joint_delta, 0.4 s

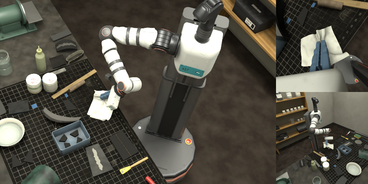R joints -30 81 131 -149 101 131, 239 -389 57, 3 -67 -75, -100 -5 0, 2. Torso joints 865. Camera 1279 -134 1588, -59 -5 -80, -25 96 12

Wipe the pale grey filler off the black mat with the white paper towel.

R482470495465495491498
